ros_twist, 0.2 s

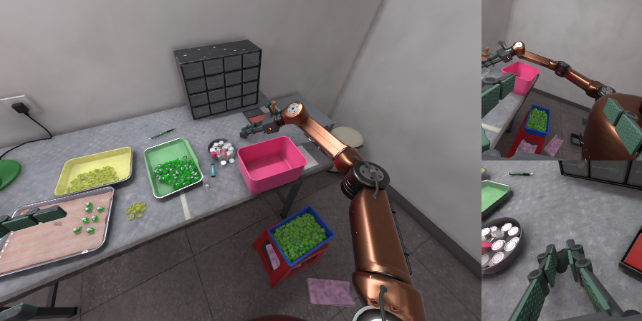R 937 -326 781, 54 62 -57, 75 -66 0, 19. L 507 206 1076, -1 -100 -7, -99 0 13, 138. Camera 328 -31 1370, 58 -26 -77, -41 -91 0

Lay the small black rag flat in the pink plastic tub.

right_twist: {linear: {x: 0.007, y: 0.013, z: -0.023}, angular: {x: 0.00, y: 0.00, z: 0.00}}
right_gripper: {position: 0.019}
left_twist: {linear: {x: 0.000, y: 0.000, z: 0.000}, angular: {x: 0.00, y: 0.00, z: 0.00}}
left_gripper: {position: 0.138}
